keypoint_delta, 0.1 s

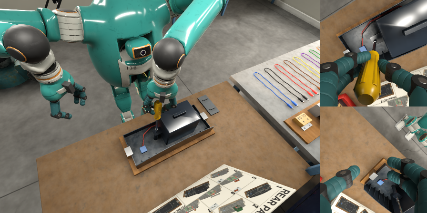R -252 447 281, 0 100 0, 30 0 95, 40, tips 0 -29 145, 12 28 147, -12 28 146. L 23 470 301, -4 100 0, 100 4 -3, 11, tips 0 13 143, 12 -12 145, -12 -19 146. Base. Camera 742, 5 83 55, 100 -6 0

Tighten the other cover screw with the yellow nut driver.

R500500500502501504499500495t500500500i500500500m500500500 L500501496490499495518501513t500477488i500513495m500527487 B500500500
